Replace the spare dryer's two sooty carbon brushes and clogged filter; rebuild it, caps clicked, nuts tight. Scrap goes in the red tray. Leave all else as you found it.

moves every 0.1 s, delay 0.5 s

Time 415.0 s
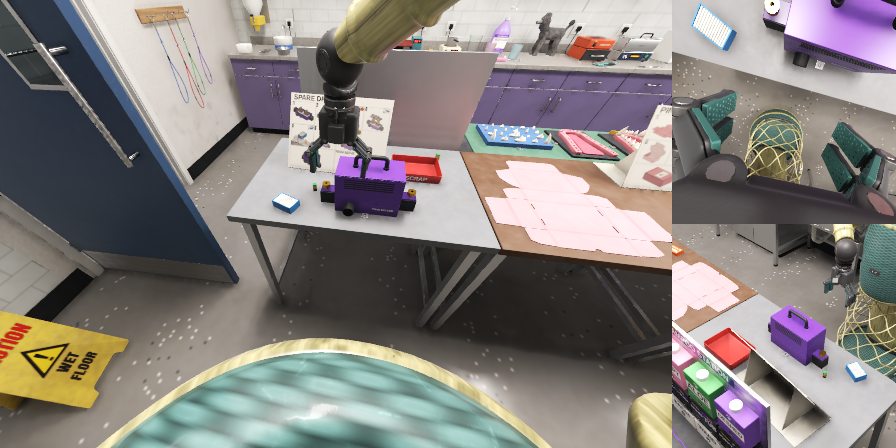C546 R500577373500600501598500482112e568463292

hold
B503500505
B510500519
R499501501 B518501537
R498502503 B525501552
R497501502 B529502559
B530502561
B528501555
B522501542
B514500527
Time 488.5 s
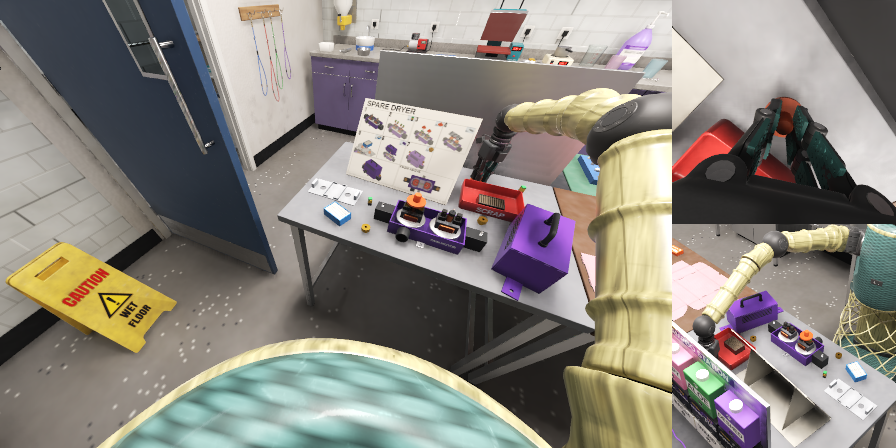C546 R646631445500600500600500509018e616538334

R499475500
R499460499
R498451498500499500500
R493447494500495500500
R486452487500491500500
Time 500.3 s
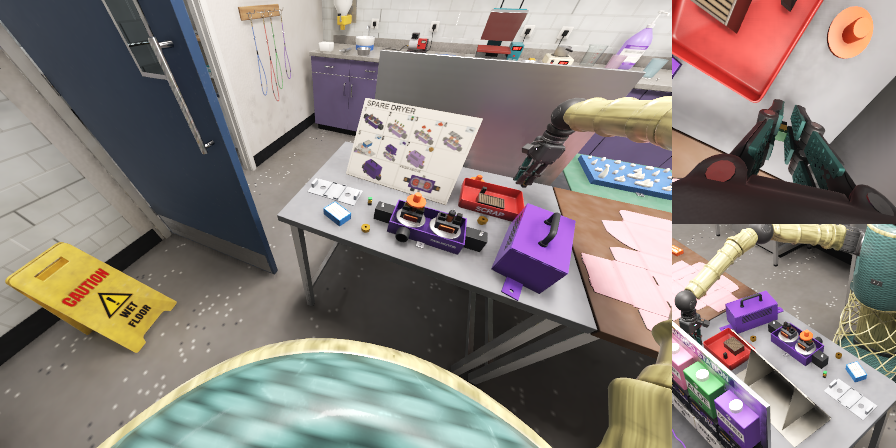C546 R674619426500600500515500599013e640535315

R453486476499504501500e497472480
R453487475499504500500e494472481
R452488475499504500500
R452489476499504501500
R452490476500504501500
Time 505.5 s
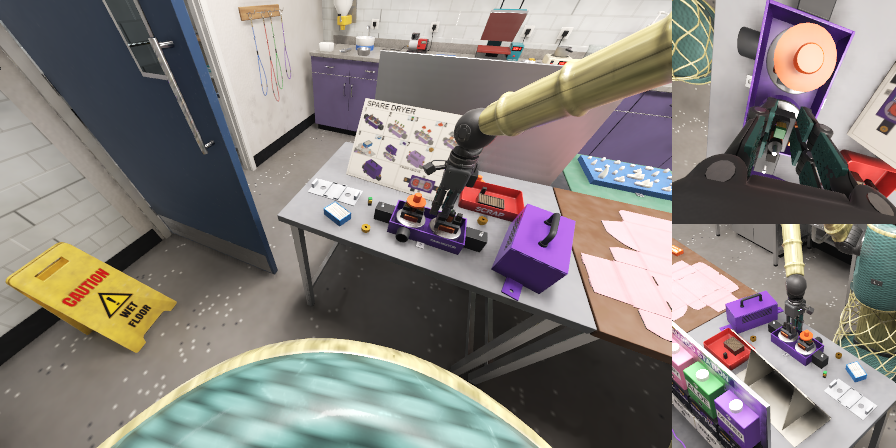C546 R577609375500600500542500591028e615477288

R508526496500500499500e504508509
R500522500
R499514500
hold
hold
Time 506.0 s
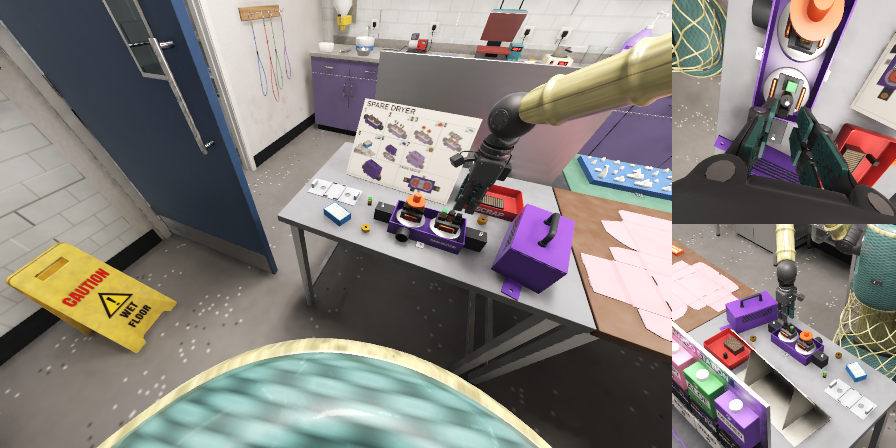C546 R591602369500600500542500591028e624476276

hold
R499500500500500500478
hold
hold
hold
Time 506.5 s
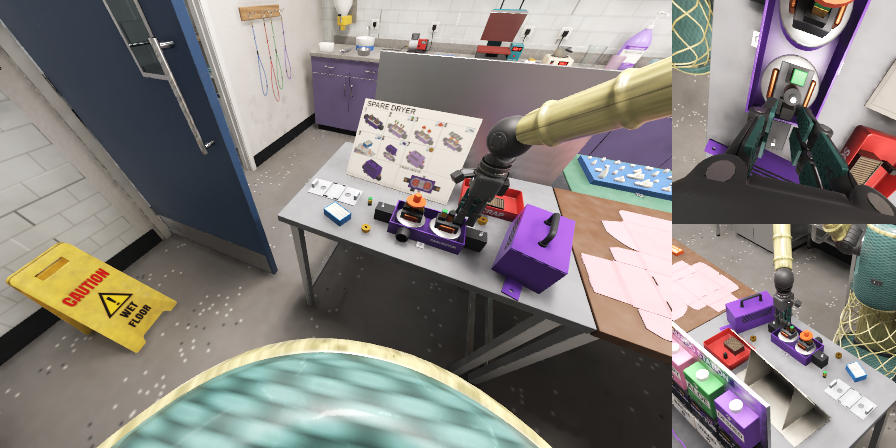C546 R593611368501600500542500591028e625479279

R500499500
R500494500
R500487500
R499478500
R500470501
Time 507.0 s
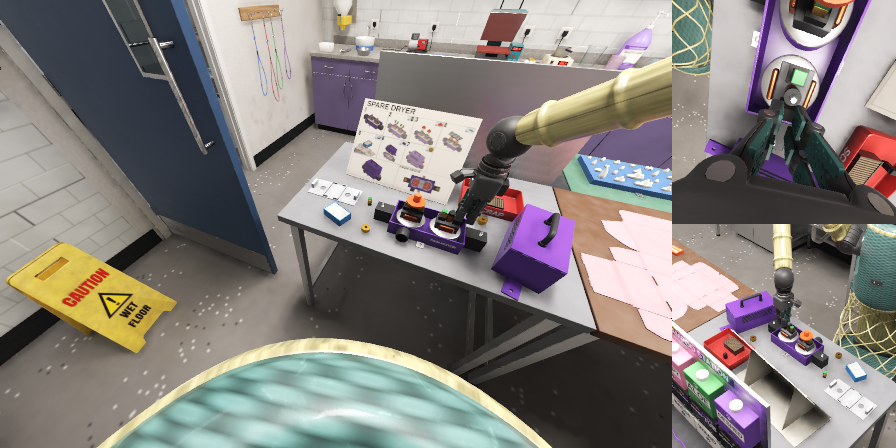C546 R593611368500600500542500591013e625479279

R508471513
R519480527
R527494539e509516518
R530506544e509522527
R531513545e507525531
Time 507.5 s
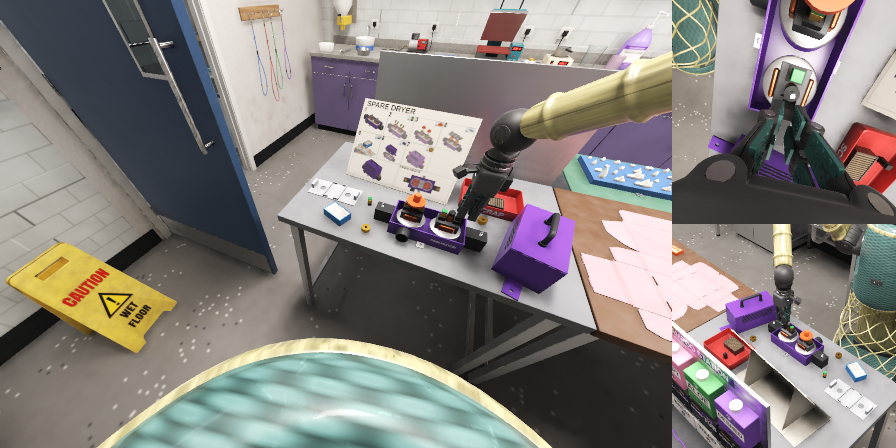C546 R593606368500600500542500591013e625477276

R531515545
R531516544
R531517544
R531519544
R530519544
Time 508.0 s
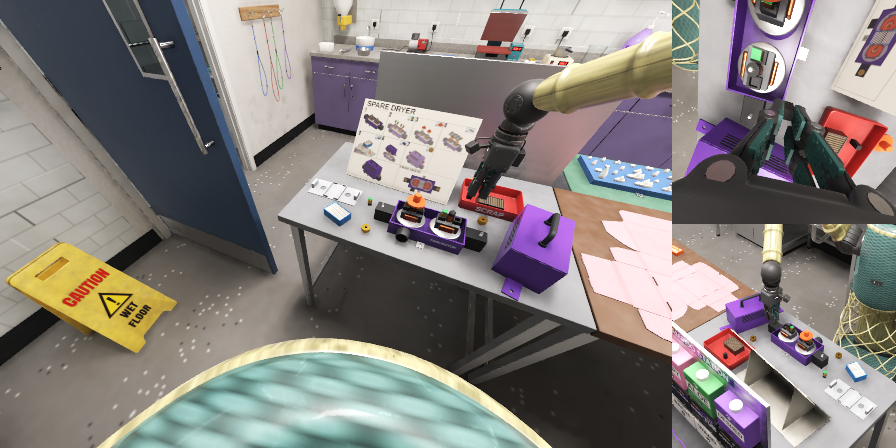C546 R604599383500600499542501591013e628482281

R529519542
R527518539e500535530
R522515531
R515511522
R507505512
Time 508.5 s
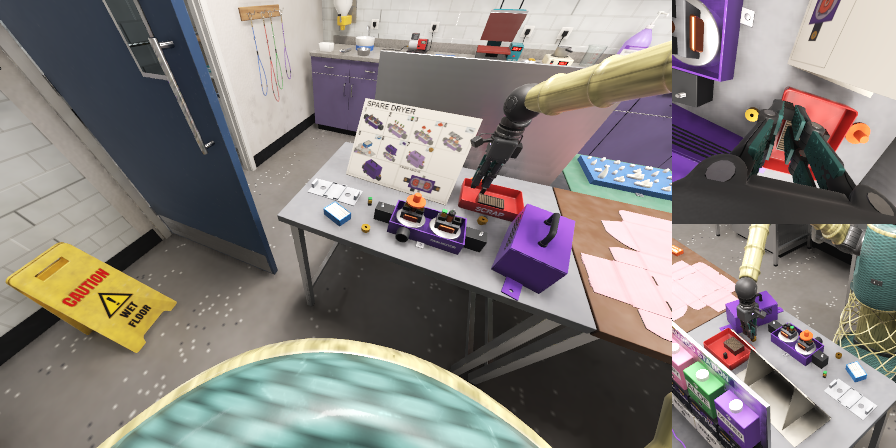C546 R620607406500600499542501591013e629497299

R501501504
hold
hold
R499509503500501500500
R497518505500502501500
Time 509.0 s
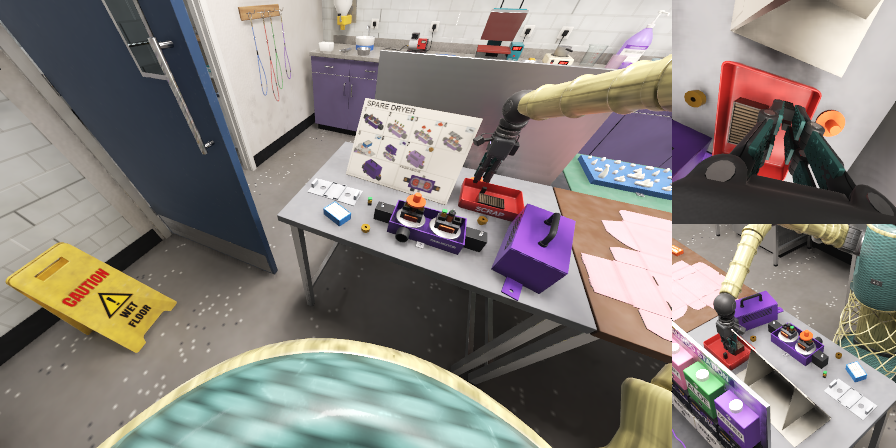C546 R633616425500600499542500591013e628513313

R497524504
R498522502
R499518501
R499513500
R499507500
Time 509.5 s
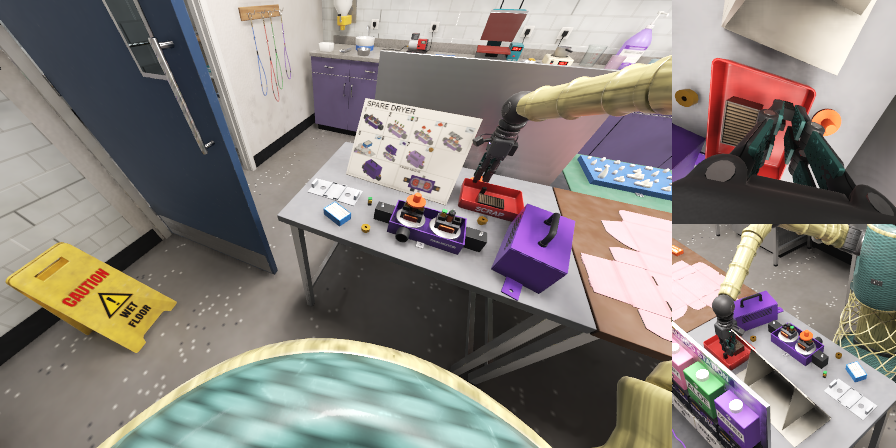C546 R634617426501600500543500590013e628515315

hold
hold
R500501500500500500521
hold
hold
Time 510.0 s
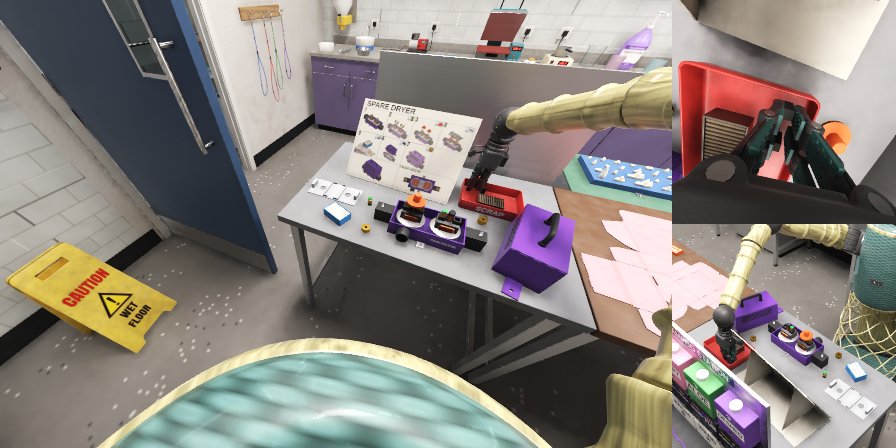C546 R633628428500600500544500590013e628520318

hold
hold
R499499499
R499493499
R499482500
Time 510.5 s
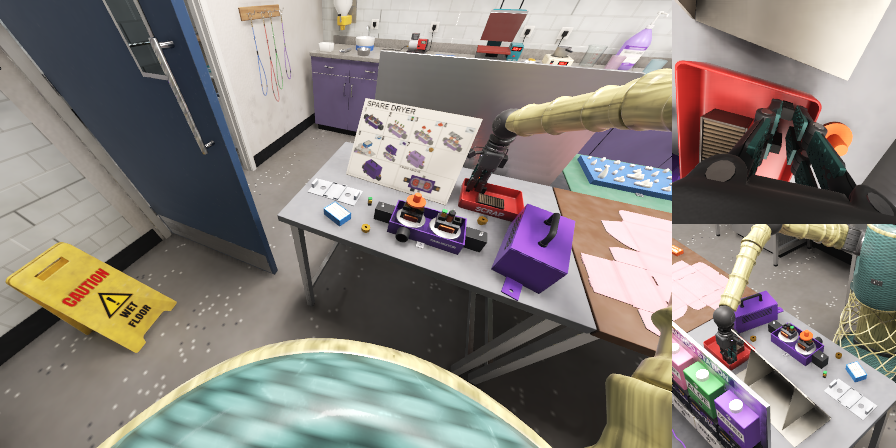C546 R633629428500600500544500590027e628521318

R499468500
R499455500e499482490
R500448500e499481489
R500445500e496480490
R500446500e494480491
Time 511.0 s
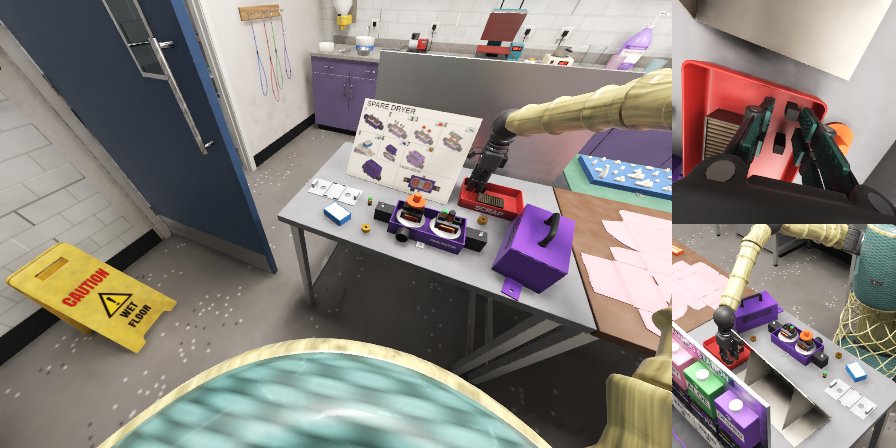C546 R633628427500600500544500590034e628520318

R499445501e493482492
R499444500e492482493
R500445500e492484494
R493449499499504499500e490484495
R480457498499510499500e485481494
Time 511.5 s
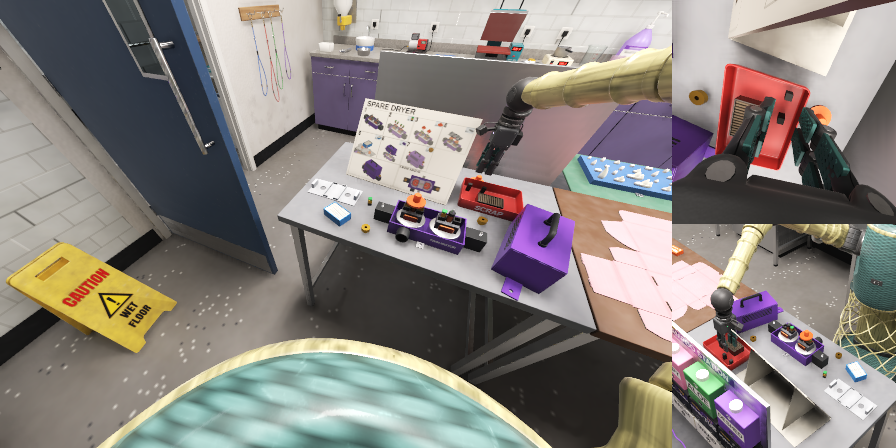C546 R633605427500600501544500590034e627511313

R464471496500514500500e481477494
R452490494500515500500e479477495
R448506492500516500500e479480497
R448516493500516500500e478484499
R450520493500515500500e478487501
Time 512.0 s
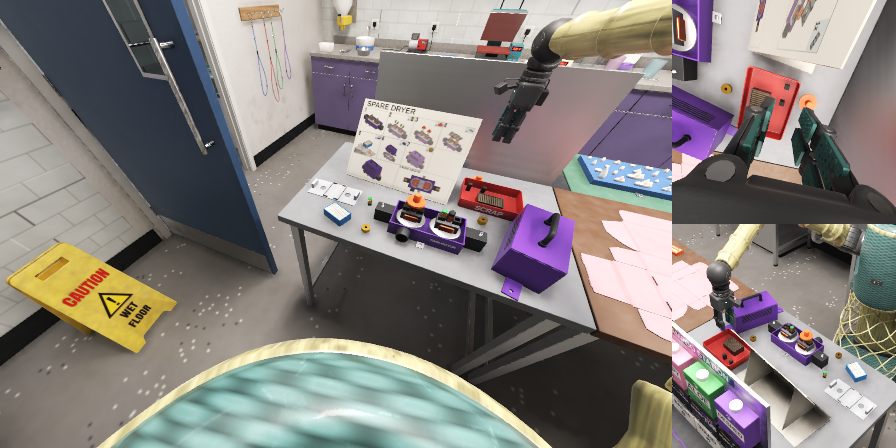C546 R632576427500600500546500589034e623501308

R450521492499515500500e477488504
R450523492499515500500
R451524493500515500500
R452525493500515500500
R453526493500516501500
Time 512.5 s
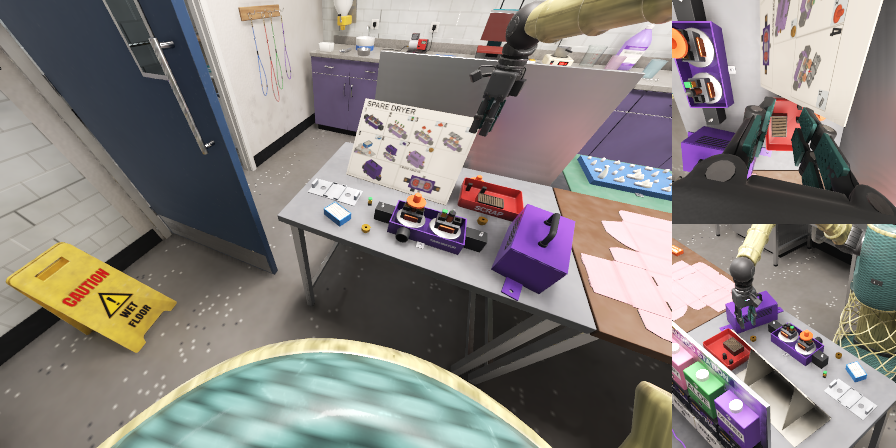C546 R608572424500600501569499573034e612490306

R453527493500516501500
R454528494500515500500
R454528493500515500500
R453528493500515500500e468501511
R454528493500515500500
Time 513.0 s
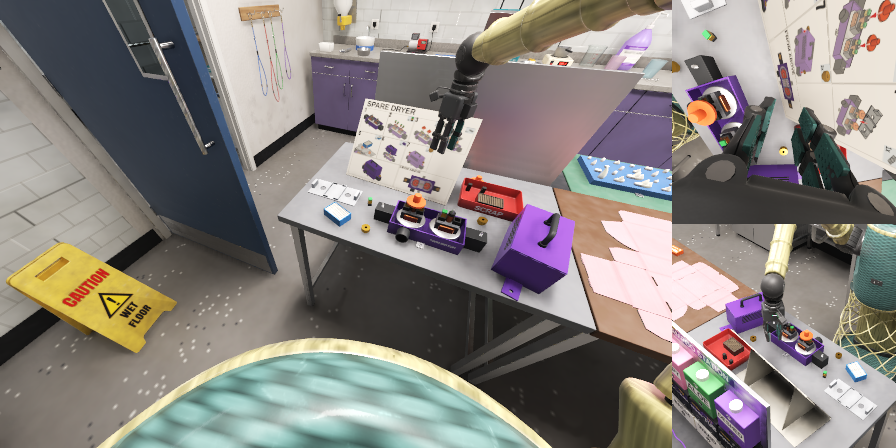C546 R582585420501600500586499550034e597484309

R455530493500515500500
R456529494500515500500
R458527494500514500500
R466523495501512500500
R475517497501509501500
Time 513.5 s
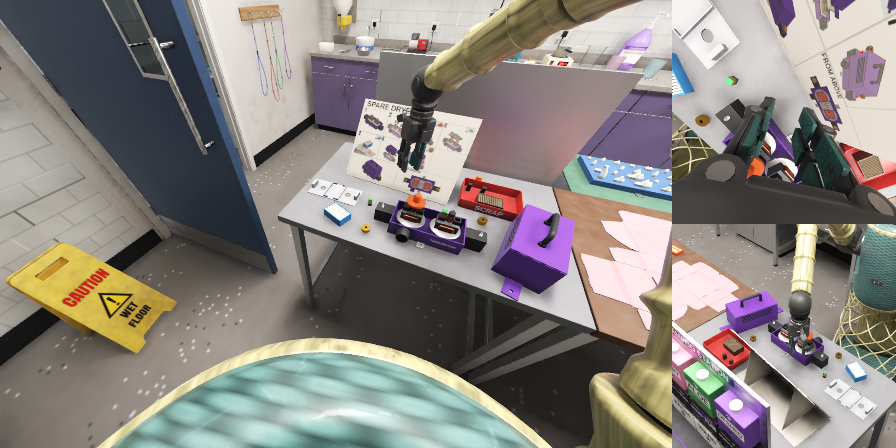C546 R557600417501600500597500523034e579483315

R485510498500505501500
hold
hold
R500499499
hold
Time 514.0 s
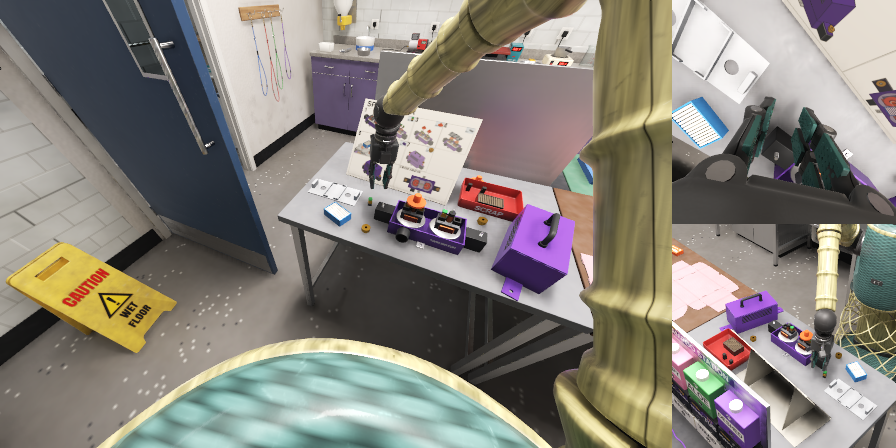C546 R534615414501600500600499497034e559485321

R500500500
R500501500500500500492
R499509501500498500500
R498517501500496500500
R499521502
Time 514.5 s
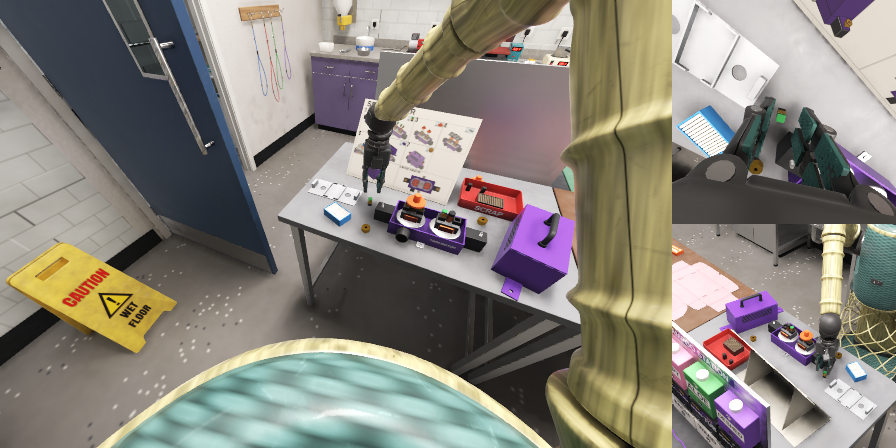C546 R530618413500600500600500492034e556486322

R500520501500498500500
R500516500
R500512499
R500507500
hold
